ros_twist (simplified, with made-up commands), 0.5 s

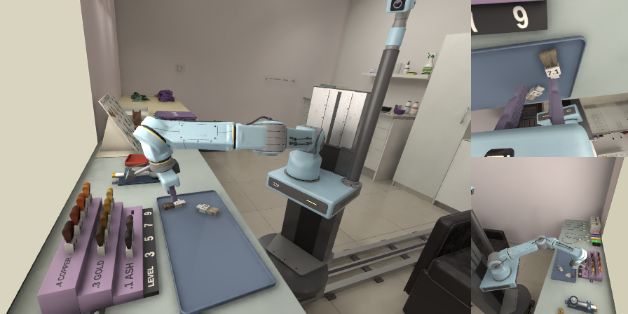R 680 -105 850, -24 0 -97, -20 -98 5, 37. Base. Camera 983 475 1215, -66 -66 -35, -73 68 9

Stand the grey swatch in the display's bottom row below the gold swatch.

twist: {linear: {x: -0.044, y: -0.034, z: -0.022}, angular: {x: 0.18, y: 0.45, z: 0.04}}
gripper: {position: 0.037}
cmd_vel: {linear: {x: 0.000, y: 0.000}, angular: {z: 0.000}}
